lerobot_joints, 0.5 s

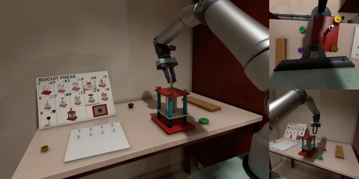R joints 12 46 15 65 -14 95 -7, 593 -67 219, -42 -7 -91, -15 99 0, 25. Torso joints 518. Base. Camera -114 386 387, 92 -31 -24, -34 -94 -6
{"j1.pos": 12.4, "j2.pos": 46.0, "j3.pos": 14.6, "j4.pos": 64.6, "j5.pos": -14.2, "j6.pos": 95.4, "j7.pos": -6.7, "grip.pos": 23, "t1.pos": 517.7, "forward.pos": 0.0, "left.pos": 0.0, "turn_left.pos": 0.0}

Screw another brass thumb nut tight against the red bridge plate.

{"j1.pos": 12.4, "j2.pos": 46.3, "j3.pos": 14.5, "j4.pos": 65.6, "j5.pos": -14.2, "j6.pos": 94.1, "j7.pos": -6.5, "grip.pos": 0, "t1.pos": 517.7, "forward.pos": 0.0, "left.pos": 0.1, "turn_left.pos": 0.0}
